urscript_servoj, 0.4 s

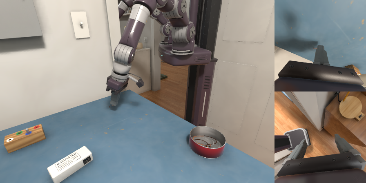R joints -3 36 4 95 35 46 72, 512 -74 941, 5 42 -91, 100 -8 2, 94. L joints 45 41 23 80 33 34 -98, 445 476 832, 29 -14 -95, 43 90 0, 0. Torso joints 663. Base. Camera 355 1081 1148, -2 -91 -41, -100 5 -5
servoj([-0.0478, 0.6358, 0.0704, 1.6539, 0.6168, 0.7996, 1.2528]) # right
rq_move(0) # right
servoj([0.7831, 0.7152, 0.4067, 1.3911, 0.5748, 0.5938, -1.7068]) # left
rq_move(255) # left
set_torso([0.663])
set_base([0.000, 0.000, 0.0000])

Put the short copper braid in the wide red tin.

servoj([-0.0479, 0.6373, 0.0703, 1.6522, 0.6165, 0.7990, 1.2534]) # right
servoj([0.9669, 0.5298, 0.4220, 1.5392, 0.5976, 0.5618, -1.5994]) # left
rq_move(250) # left
set_base([0.000, 0.000, -0.0001])
